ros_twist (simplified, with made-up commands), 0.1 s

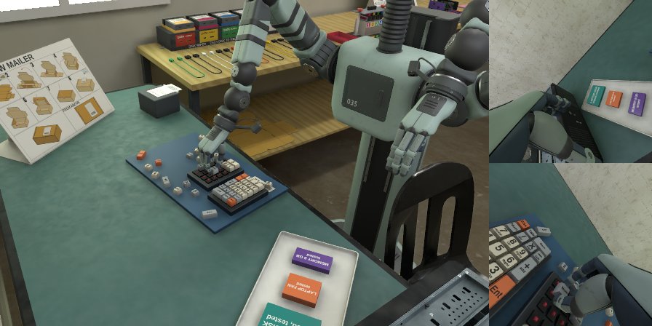R 508 -207 65, 0 -1 -100, 100 1 0, 8, tips 13 24 105, 13 51 106, 5 37 58, -8 35 51. L 440 280 309, 0 0 -100, -100 0 0, 81, tips 13 10 103, 18 -89 104, 3 -89 105, -11 -90 102. Base. Camera 1069 532 686, -57 -62 -55, -74 67 2

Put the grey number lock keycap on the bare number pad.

right_twist: {linear: {x: -0.001, y: 0.009, z: -0.002}, angular: {x: 0.00, y: 0.00, z: 0.00}}
right_gripper: {position: 0.000}
right_thumb: {thumb_x: 0.000, thumb_y: 0.000, thumb_z: 0.000}
right_index: {index_x: 0.000, index_y: 0.000, index_z: 0.000}
right_middle: {middle_x: 0.000, middle_y: 0.000, middle_z: 0.000}
right_ring: {ring_x: 0.000, ring_y: 0.000, ring_z: 0.000}
left_twist: {linear: {x: -0.001, y: 0.003, z: -0.001}, angular: {x: 0.00, y: 0.00, z: 0.00}}
left_gripper: {position: 0.081}
left_thumb: {thumb_x: 0.000, thumb_y: 0.000, thumb_z: 0.000}
left_index: {index_x: 0.000, index_y: 0.000, index_z: 0.000}
left_middle: {middle_x: 0.000, middle_y: 0.000, middle_z: 0.000}
left_ring: {ring_x: 0.000, ring_y: 0.000, ring_z: 0.000}
cmd_vel: {linear: {x: 0.000, y: 0.000}, angular: {z: 0.00}}
